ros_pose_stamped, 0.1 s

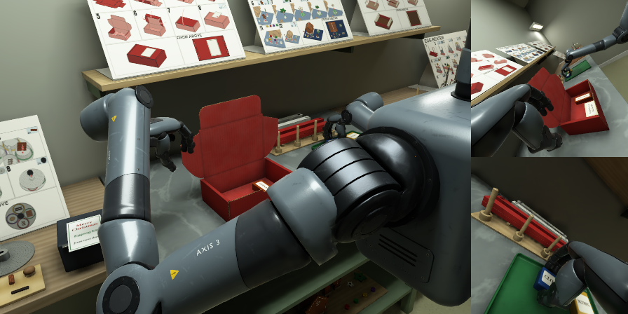R 680 -423 27, 20 -3 -98, 96 -17 20, 42, tips 17 17 124, 26 76 125, 6 76 125, -13 41 67. L 556 233 203, 16 -32 -94, -39 85 -35, 45, tips 17 -16 124, 26 -78 125, 6 -78 125, -13 -40 67. Base. Camera -172 525 555, 77 -47 -42, -54 -84 -5
right_pose: {position: {x: 0.6796, y: -0.4233, z: 0.0271}, orientation: {x: 0.763, y: 0.639, z: 0.065, w: 0.077}}
right_gripper: {position: 0.0423}
right_thumb: {thumb_x: 0.0167, thumb_y: 0.0169, thumb_z: 0.1237}
right_index: {index_x: 0.0261, index_y: 0.0756, index_z: 0.1248}
right_middle: {middle_x: 0.0056, middle_y: 0.0758, middle_z: 0.1248}
right_ring: {ring_x: -0.0131, ring_y: 0.0405, ring_z: 0.0672}
left_pose: {position: {x: 0.5563, y: 0.2328, z: 0.2031}, orientation: {x: -0.213, y: 0.960, z: -0.174, w: 0.043}}
left_gripper: {position: 0.0455}
left_thumb: {thumb_x: 0.0169, thumb_y: -0.0159, thumb_z: 0.1238}
left_index: {index_x: 0.0263, index_y: -0.0776, index_z: 0.1246}
left_middle: {middle_x: 0.0056, middle_y: -0.0780, middle_z: 0.1249}
left_ring: {ring_x: -0.0131, ring_y: -0.0401, ring_z: 0.0666}
base: {forward: 0.0000, left: 0.0000, turn_left: 0.000}

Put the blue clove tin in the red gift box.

right_pose: {position: {x: 0.6796, y: -0.4232, z: 0.0275}, orientation: {x: 0.763, y: 0.639, z: 0.066, w: 0.078}}
right_gripper: {position: 0.0249}
right_thumb: {thumb_x: 0.0170, thumb_y: 0.0199, thumb_z: 0.1237}
right_index: {index_x: 0.0263, index_y: 0.0720, index_z: 0.1248}
right_middle: {middle_x: 0.0056, middle_y: 0.0721, middle_z: 0.1248}
right_ring: {ring_x: -0.0131, ring_y: 0.0405, ring_z: 0.0673}
left_pose: {position: {x: 0.5563, y: 0.2329, z: 0.2031}, orientation: {x: -0.213, y: 0.960, z: -0.174, w: 0.044}}
left_gripper: {position: 0.0457}
left_thumb: {thumb_x: 0.0169, thumb_y: -0.0157, thumb_z: 0.1238}
left_index: {index_x: 0.0260, index_y: -0.0777, index_z: 0.1246}
left_ring: {ring_x: -0.0133, ring_y: -0.0402, ring_z: 0.0658}
